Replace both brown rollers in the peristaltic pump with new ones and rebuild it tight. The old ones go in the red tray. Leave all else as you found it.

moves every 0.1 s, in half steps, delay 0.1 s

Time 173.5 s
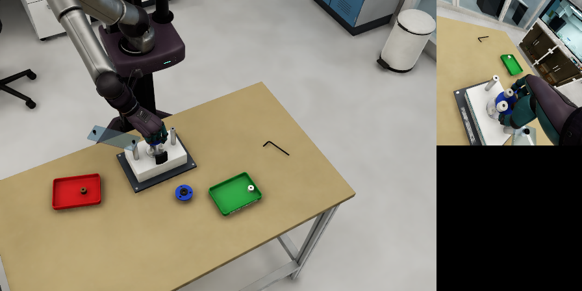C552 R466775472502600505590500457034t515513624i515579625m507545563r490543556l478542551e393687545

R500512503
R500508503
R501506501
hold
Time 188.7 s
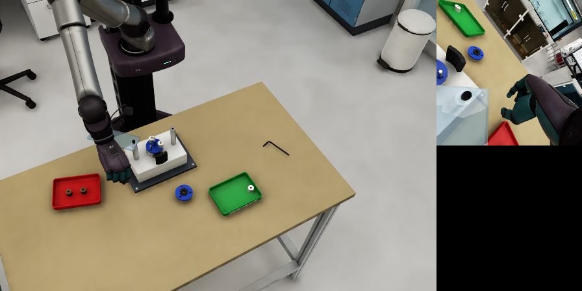C552 R448784440489599492563501423015t515526625i515568626m506543575r490540566l479539559e407686534

R673496511497508500500
R671496512497508500500
R671496512
R671496509500506500500
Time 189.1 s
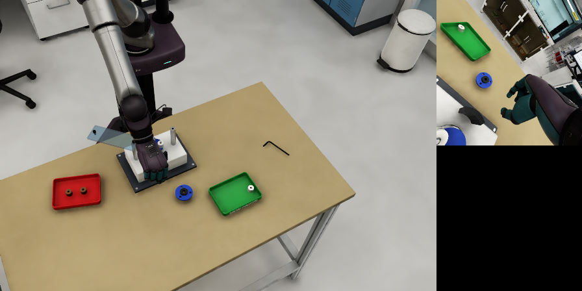C552 R476784442489599492560501420015t515526625i515568626m506543575r490540566l479539559e430681531

R671496509500506500500
R671496509500508500500
R673498511
R673496511497506500500
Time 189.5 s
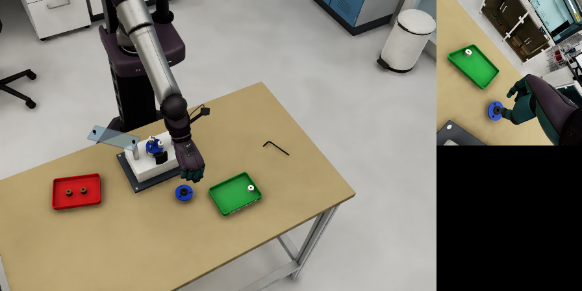C552 R504784443488599493557501418015t515526625i515568626m506543575r490540566l479539559e453682530

R671498509497506500500
R665500509
R657504509499504499500
R634518509499504499500e589554493
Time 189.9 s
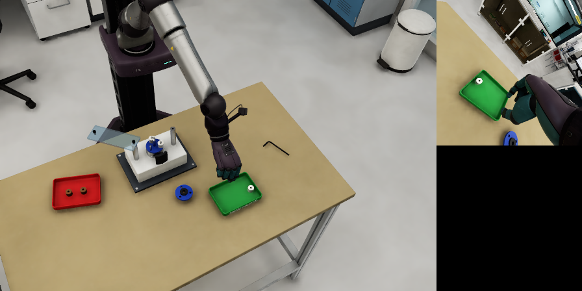C552 R531784444488599493555501416015t515526625i515568626m506543575r490540566l479539559e472688531

R608532508
R572546507
R542550503500502500500
R520538503
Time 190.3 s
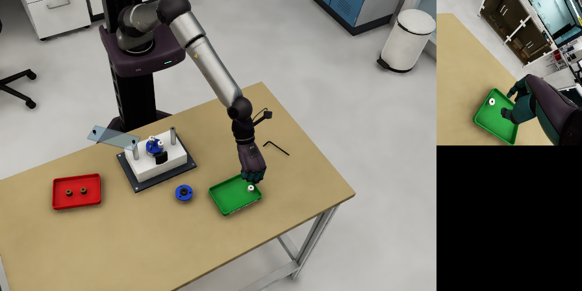C552 R546790445488599493553501415015t515526625i515568626m506543575r490540566l479539559e483696529

hold
hold
hold
hold
hold
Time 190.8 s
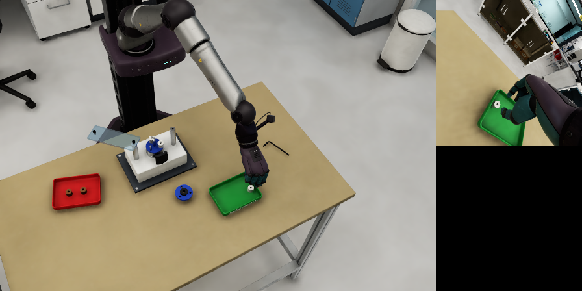C552 R547793445488599493553501415015t515526625i515568626m506543575r490540566l479539559e484698529

hold
R494498500
hold
hold
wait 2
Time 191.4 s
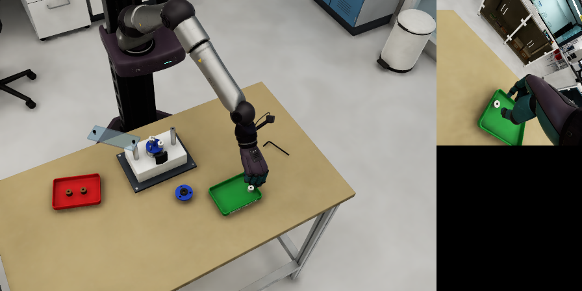C552 R546793445488599493553501415015t515526625i515568626m506543575r490540566l479539559e484698529

R499520501
R500540500
R500554500
R499554499
R497544500
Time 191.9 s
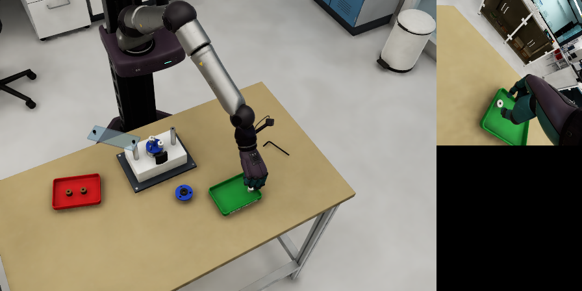C552 R547800445488599493553501415015t515526625i515568626m506543575r490540566l479539559e487701527

R497534500
R499520501
hold
hold
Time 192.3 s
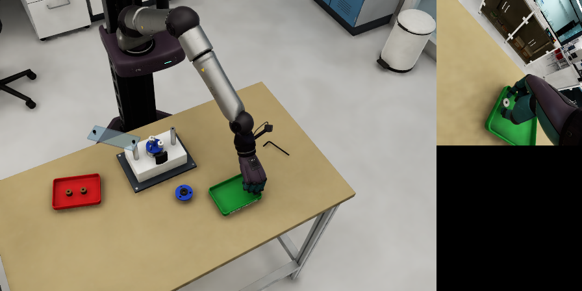C552 R547805445488599493553501415015t515526625i515568626m506543575r490540566l479539559e488704527

hold
hold
Rt500506500i500494500
hold
Rt500506500i500493500
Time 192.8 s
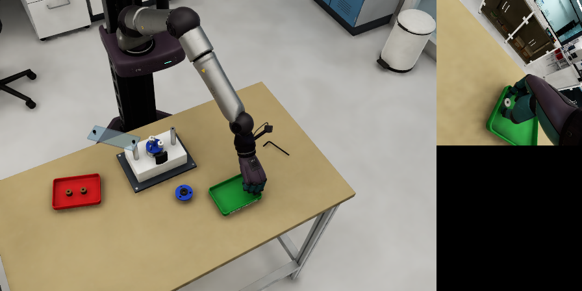C552 R547805445488599493553501415008t515531625i515563626m506543575r490540566l479539559e488704527

Rt500505500i501493500
Rt500504498i500494498
Rt501512496i502488495m500500497r500500498l500500498
Rt502519493i503482493r500500497
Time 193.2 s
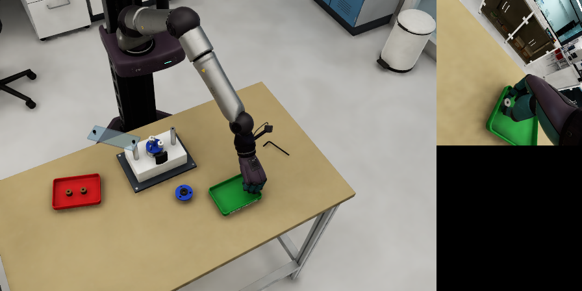C552 R547805445488599493553501415006t515532624i515561625m506544574r490540565l479539559e488704527

Rt502521493i503481493m500500497r500500497l501500497
R499490501m500500497r500500497
R499474501m500500497r500500497l501501498
R497448500m500500497r500500497l500500498
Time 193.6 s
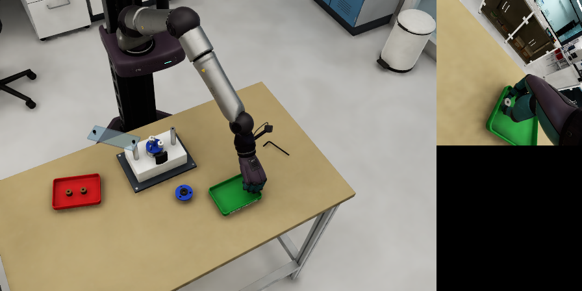C552 R547804445488599493553501415005t515533624i515561625m507544570r490540561l479539556e488703527

R496420501
R496394501m500500497r500501497l500500498
R496374501
R493372501500498500500m500500497l500501498
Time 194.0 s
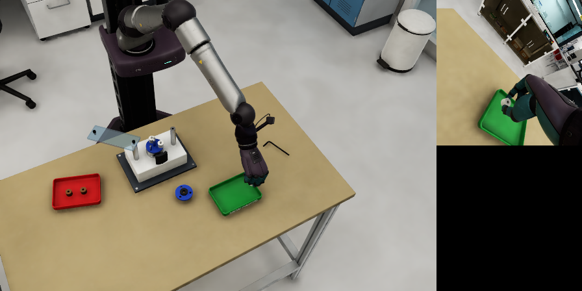C552 R547789445488599493553500415005t515533624i515561625m507544566r490541558l479540553e483696529

R484382504
R470400510500496500500m500500497r499501499l500501499
R455416514500496500500
R434432519500496500500
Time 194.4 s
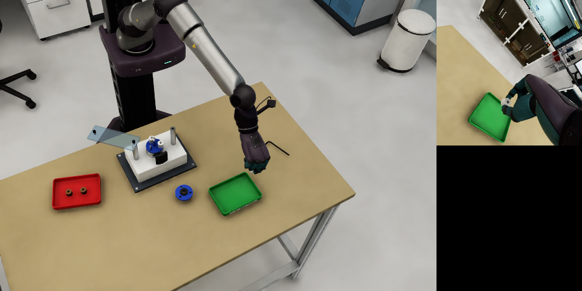C552 R542771446488599492555500416005t515533624i515561625m507544563r490542557l478541552e477688533

R414444524500494500500m500501499r500501499l500501499
R391458530500494500500
R374472536500492500500
R357484541500490500500
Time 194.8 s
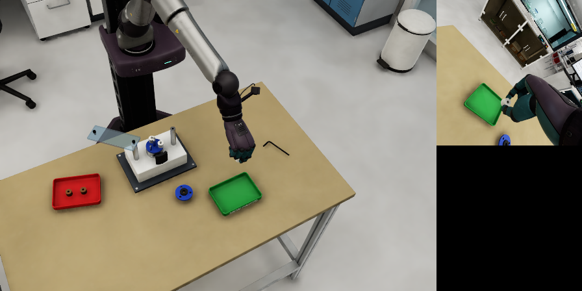C552 R528765450488599492557500418005t515533624i515561625m507545562r490542556l478542551e464678539

R346492544501490499500
R338496547503490500500
R333498549501490501500
R332498547501488501500
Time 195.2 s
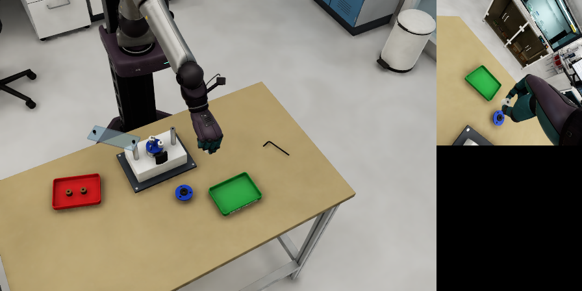C552 R499764458489599491562500422005t515533624i515561625m507545562r490542556l478542551e447670547

R332498547500488500500
R339498546500490500500e396484557
R349500544500492500500
R371502539
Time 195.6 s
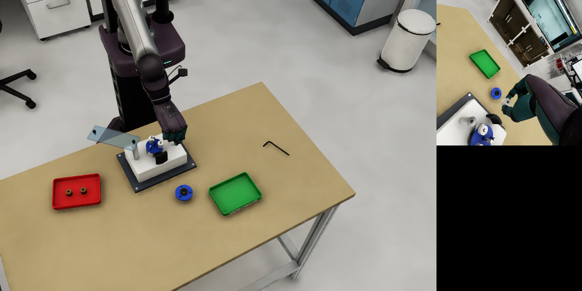C552 R474764465490599490567500425005t515533624i515561625m507545562r490542556l478542551e430667556

R398506529501496501500
R432520520
R462544510
R483558506
